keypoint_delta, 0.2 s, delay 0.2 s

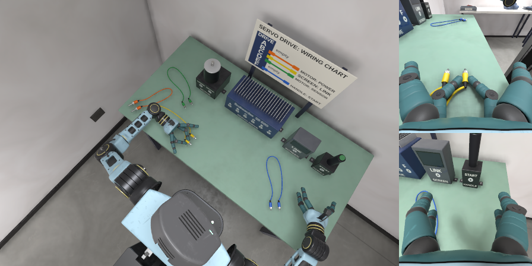R 486 1043 46, 37 53 76, 90 0 -44, 112, tips 19 -66 131, 19 66 131, -19 66 131, -19 -66 131. L -68 1159 342, 74 31 -60, -63 0 -78, 112, tips 19 86 120, 19 -86 120, -19 -12 133, -19 11 133. Base. Camera 1187, 0 95 31, 100 0 0

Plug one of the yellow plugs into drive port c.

R500500500500500500500500500t500500500i500500500m500500500r500500500 L513432492505530513492530523t500500500i500500500m500516493r500484493 B500500500
